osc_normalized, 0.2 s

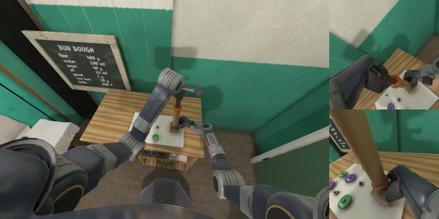R 528 -12 74, -13 73 -67, 98 18 0, 9, tips 15 30 124, 16 66 126, 6 44 66, -10 41 58, -21 41 53. L 528 -10 363, 0 0 -100, -96 27 0, 18, tips 17 -28 124, 22 -60 126, 4 -62 125, -12 -54 122, -27 -56 109. Base. Head 8 54. Camera 106 10 840, 58 8 -81, 14 -99 0

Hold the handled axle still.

[0.000, 0.003, 0.000, 0.000, 0.000, 0.000, 1.00, 0.000, 0.000, 0.000, 0.000, 0.000, 0.000, 0.000, 0.000, -0.009, 0.000, 0.000, 0.000, -0.003, 0.007, -0.005, -0.014, 0.005, 0.000, -0.009, 0.000, -0.646, 0.92, 0.000, 0.000, 0.000, 0.000, 0.000, 0.000, 0.000, 0.000, 0.000, 0.000, 0.000, 0.000, 0.000, 0.000, 0.000, 0.000, 0.000, 0.000, 0.000, 0.000]
